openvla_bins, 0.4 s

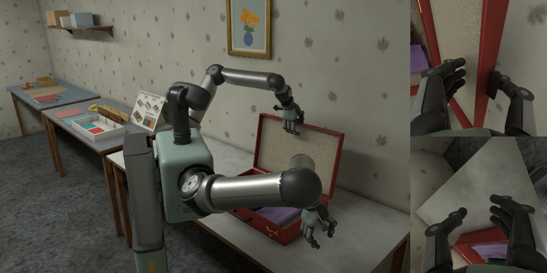R 413 358 1187, 36 85 39, -92 39 -2, 43, tips 0 -31 145, 23 29 147, 0 29 147, -23 29 147. L 455 -49 1647, 45 64 63, 62 -73 29, 50, tips 0 35 145, 23 -33 147, 0 -32 147, -23 -34 147. Base. Camera 949, -6 -93 -36

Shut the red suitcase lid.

128 128 128 128 128 128 86 128 128 128 128 128 128 128 128 128 128 128 128 125 127 125 128 128 128 71 128 126 127 128 130 127 128 131 127 128 130 127 128 128 128
